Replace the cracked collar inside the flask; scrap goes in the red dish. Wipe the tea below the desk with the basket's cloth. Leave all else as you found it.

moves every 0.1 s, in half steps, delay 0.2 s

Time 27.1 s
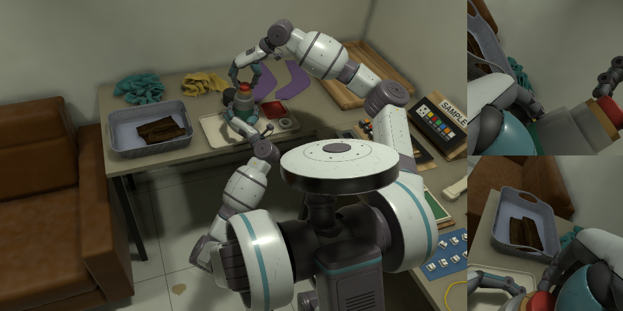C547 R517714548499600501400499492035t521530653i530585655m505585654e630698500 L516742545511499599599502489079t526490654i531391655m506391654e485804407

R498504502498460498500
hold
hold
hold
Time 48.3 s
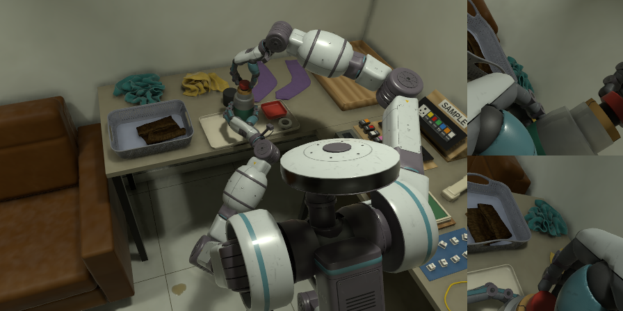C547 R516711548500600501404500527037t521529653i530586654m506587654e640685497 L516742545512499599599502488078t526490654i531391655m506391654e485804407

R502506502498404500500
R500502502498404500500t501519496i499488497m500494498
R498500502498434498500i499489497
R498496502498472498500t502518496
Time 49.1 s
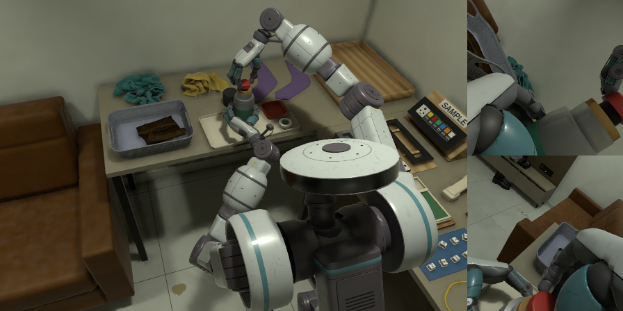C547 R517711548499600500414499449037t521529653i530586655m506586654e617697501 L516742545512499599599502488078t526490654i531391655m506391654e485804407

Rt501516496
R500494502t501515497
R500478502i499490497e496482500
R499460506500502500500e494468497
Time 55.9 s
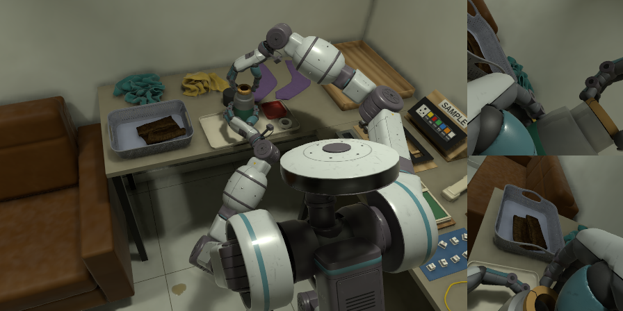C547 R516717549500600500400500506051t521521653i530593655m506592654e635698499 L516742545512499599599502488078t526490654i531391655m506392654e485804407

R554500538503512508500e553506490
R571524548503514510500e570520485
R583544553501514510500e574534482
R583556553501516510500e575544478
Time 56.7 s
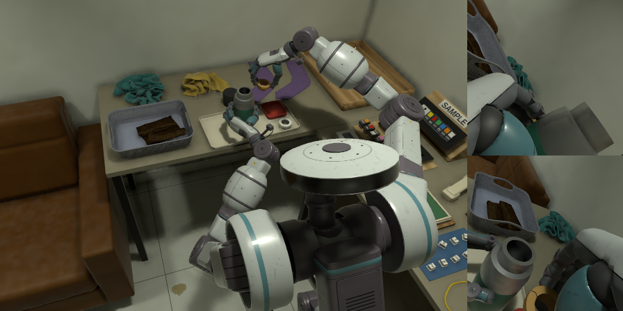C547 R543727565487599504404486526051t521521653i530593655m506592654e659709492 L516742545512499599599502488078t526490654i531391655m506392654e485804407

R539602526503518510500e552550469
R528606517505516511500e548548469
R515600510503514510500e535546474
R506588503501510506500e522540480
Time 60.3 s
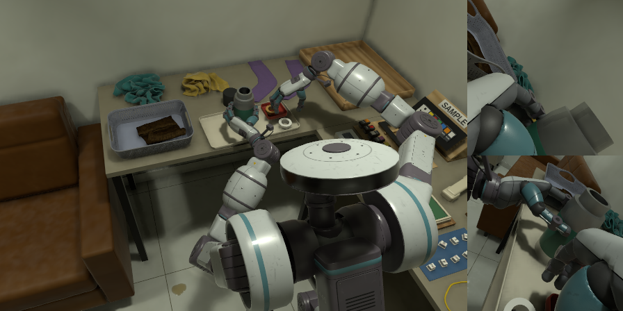C547 R565748552499600501400499490077t521509653i530607655m505607654e672718486 L516742545512499599599502488078t526490654i531391655m506392654e485804407

R498566496t500504500i500499500m500498500e507518493
R500560500t500507500i500495500m500495500
R500548502t500510500i500492500m500492500
R500528502t500511500i500490500m500490500
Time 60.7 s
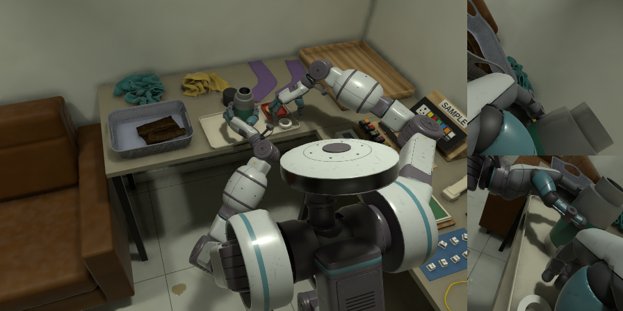C547 R564761549500600500400500491072t521513653i530605655m506604654e673721484 L516742545512499599599502488078t526490654i531391655m506392654e485804407

Rt500510500i500490500m500489500
Rt500509500i500490500m500489500
Rt500497500m500501500
Rt501505499i500497499m500500499
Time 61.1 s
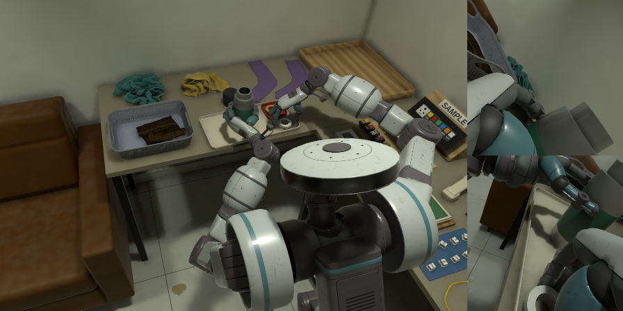C547 R564764549500600500400500491052t521522653i530594655m505594655e674723484 L516742545512499599599502488078t526490654i531391655m506392654e485804407

Rt501514498i500494499m501498499
Rt502521497i500491498m501494499
Rt501518497
Rt501519497i499487498m500492499
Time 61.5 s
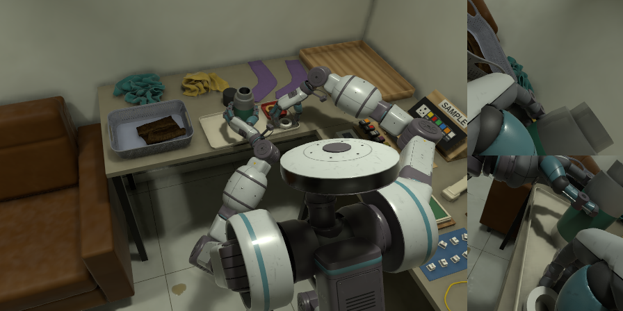C547 R564764549500600500400500491051t521522653i530593655m506594654e674723484 L516742545512499599599502488078t526490654i531391655m506392654e485804407

hold
hold
hold
R500482502
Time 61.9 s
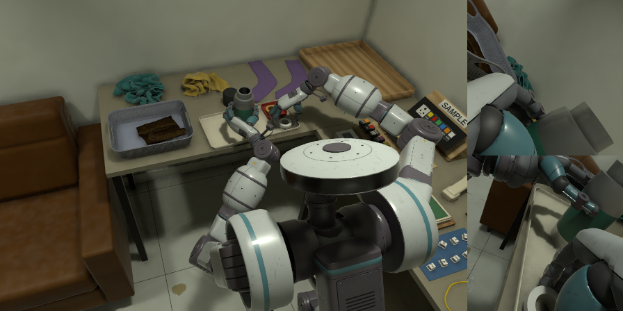C547 R564764549500600500400500491050t521523653i530592655m506593655e674723484 L516742545512499599599502488078t526490654i531391655m506392654e485804407

R498458502
R496428504500502500500
R492410503498504500500e493458511
R484396502498506500500e486450515
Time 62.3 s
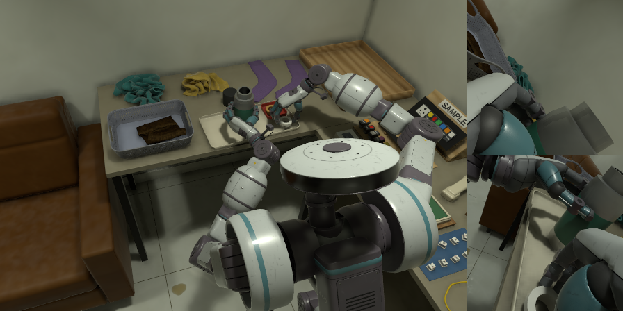C547 R564758549500600500400500491050t521523653i530592655m506593655e673720485 L516742545512499599599502488078t526490654i531391655m506392654e485804407

R476396501500506498500e478452518
R466400500500506498500e468456521
R456406501500506500500e461456522
R439414502500506500500e451454525
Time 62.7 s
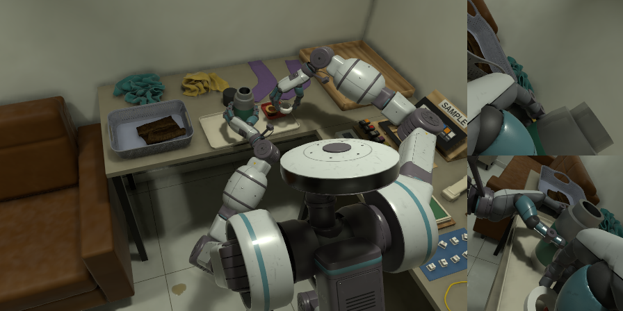C547 R559734549501600500400501496050t521523653i530592655m506593655e669710488 L516742545512499599599502488078t526490654i531391655m506392654e485804407

R428424500500506500500
R413438501500506500500
R405448500500506500500
R400462499500506500500e421468524
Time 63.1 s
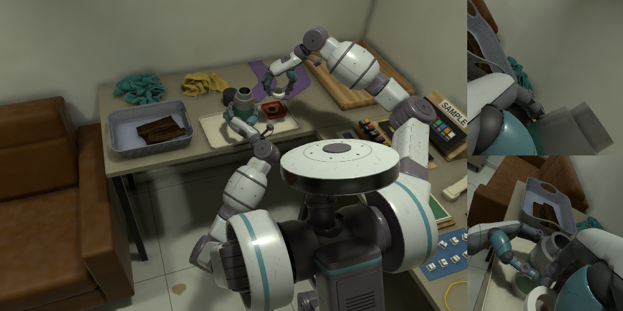C547 R547719549501600500400501500050t521523653i530592655m506593655e657702494 L516742545512499599599502488078t526490654i531391655m506392654e485804407

R398470499500506500500e421468520
R403486500e428480514
R416502499502504500500e438490512
R445520502
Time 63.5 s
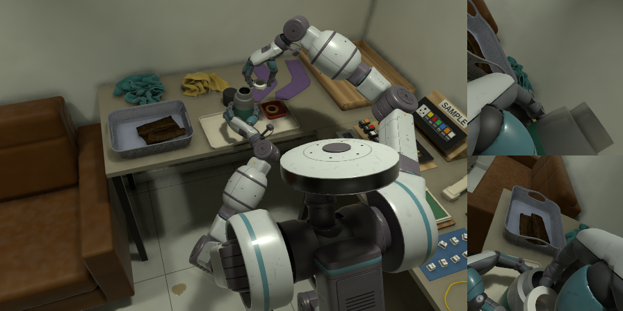C547 R526710548501600499400501504050t521523653i530592655m506593655e639695498 L516742545512499599599502488078t526490654i531391655m506392654e485804407

R474530501502502502500
R494526503500502502500
hold
hold
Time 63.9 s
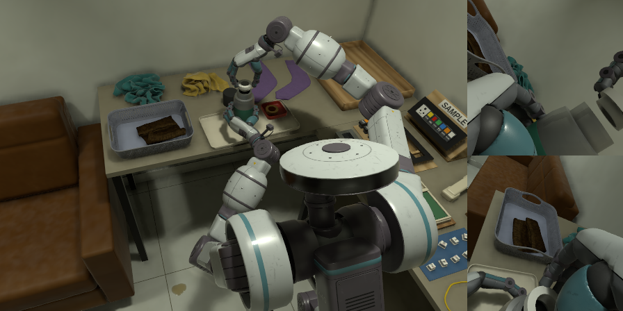C547 R516714548501600500400501506050t521523653i530592655m506593655e634697499 L516742545512499599599502488078t526490654i531391655m506392654e485804407

hold
R502504504
R502510504
R502514504
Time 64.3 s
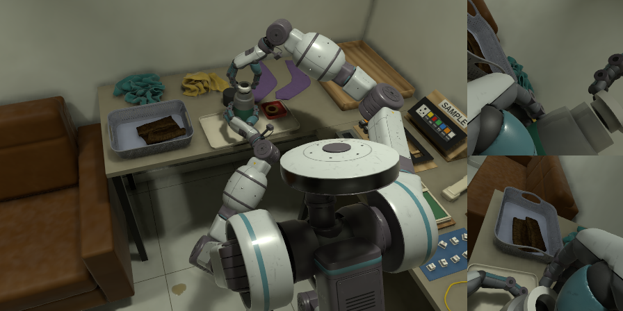C547 R516714548501600500400501506050t521523653i530592655m506593655e635697499 L516742545512499599599502488078t526490654i531391655m506392654e485804407

R500512504
R499506506
hold
R496504502
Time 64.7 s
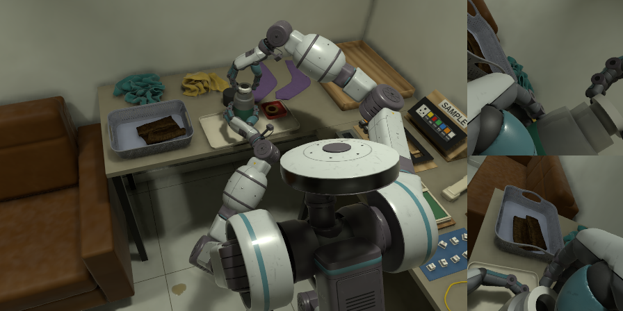C547 R517716548501600500400501506050t521523653i530592655m506593655e635698499 L516742545512499599599502488078t526490654i531391655m506392654e485804407

hold
R500504500
hold
R504504502
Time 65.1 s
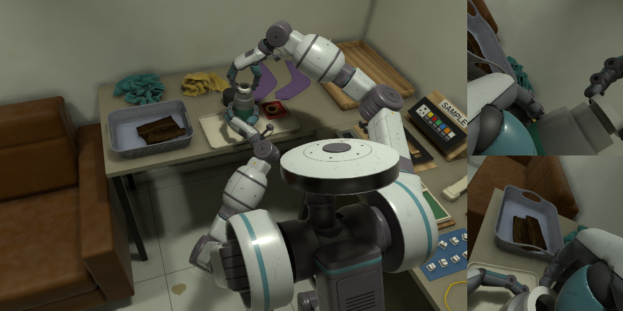C547 R516716548501600500400501506050t521523653i530592655m506593655e635698499 L516742545512499599599502488078t526490654i531391655m506392654e485804407

R502504504
R500506504
R498510504
R498512504
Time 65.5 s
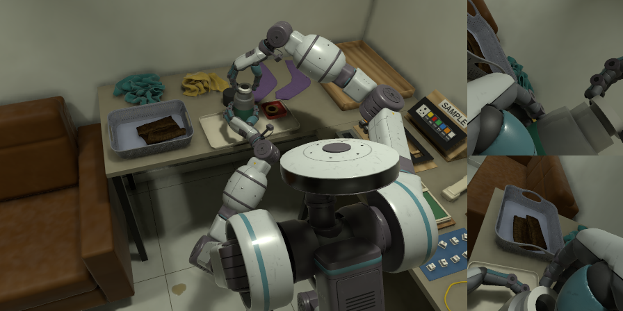C547 R517717548500600500400500506050t521523653i530592655m506593655e635699499 L516742545512499599599502488078t526490654i531391655m506392654e485804407

R498514502
R500514502
R500510502
hold
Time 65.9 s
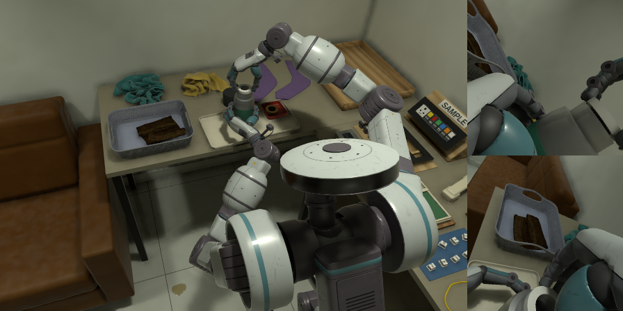C547 R517719548501600500400501506050t521523653i530592655m506593655e636700499 L516742545512499599599502488078t526490654i531391655m506392654e485804407

hold
R500504504500500500500t501517497i500489498m500493498
R500502502t500508499i500495499m500497499
Rt500499500i499500500m500500501
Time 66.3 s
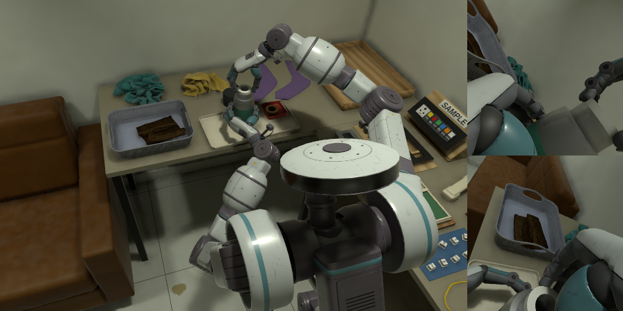C547 R517719548500600500400500506050t521523653i530592655m506593655e636700499 L516742545512499599599502488078t526490654i531391655m506392654e485804407

Ri500501500m500501500
Ri500501500
R500498502
R500482502t500499500i500501500m500501500
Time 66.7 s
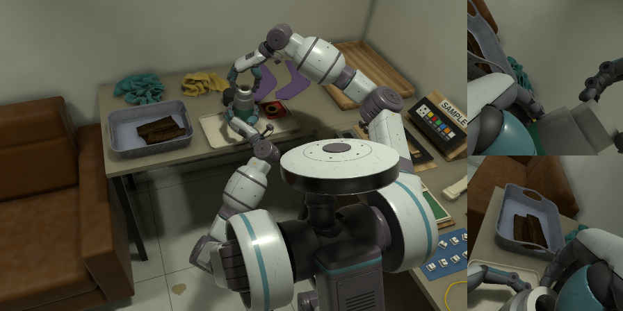C547 R517719548500600500400500506053t521520653i530594655m505594655e636700499 L516742545512499599599502488078t526490654i531391655m506392654e485804407

R499464506t500496500i500505500m500505500e496472500
R504458517500504500500t500492500i500509500m501509500e492468501
R511464531500508500500
R521488552500510500500m500504500
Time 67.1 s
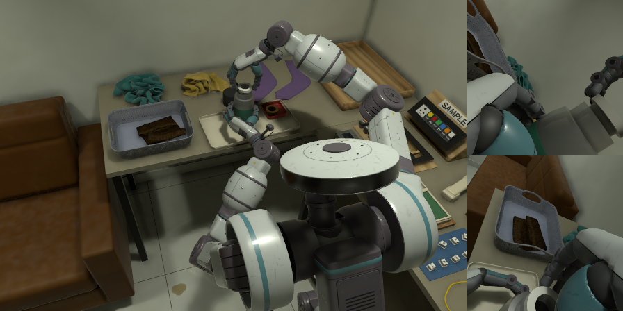C547 R517713548500600500400500507059t521518653i530597655m505598655e635696499 L516742545512499599599502488078t526490654i531391655m506392654e485804407

R531510572500512500500
R534536576500514500500
R531554572500514500500
R524576557502514500500e514526500
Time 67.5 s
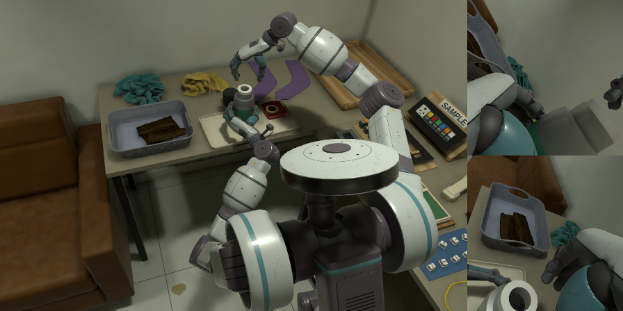C547 R523713561500600500401500516070t521513653i530603655m506604655e634696499 L516742545512499599599502488078t526490654i531391655m506392654e485804407

R515588544502516500500
R511592527502516500500
R504592517500514500500
R501574510500510500500
